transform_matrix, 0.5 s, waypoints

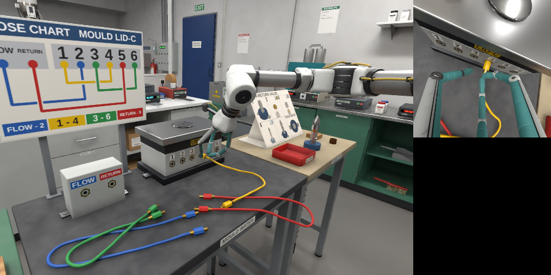R 672 -4 96, 50 0 -87, 0 -100 1, 18, tips 0 -32 200, 7 3 198, -6 3 200. Base. Camera 18 479 429, 77 -55 -32, -57 -82 4
matrix: 0.869 0.003 0.495 0.672 0.006 -1.000 -0.003 -0.004 0.495 0.006 -0.869 0.096; gripper: 0.018; thumb: 0.000 -0.032 0.200; index: 0.007 0.003 0.198; middle: -0.006 0.003 0.200
base: 0.000 0.000 0.000

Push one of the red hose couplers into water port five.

matrix: 0.701 0.572 0.427 0.579 0.489 -0.820 0.296 0.043 0.519 0.001 -0.855 0.103; gripper: 0.015; thumb: 0.000 -0.030 0.200; index: 0.006 0.003 0.199
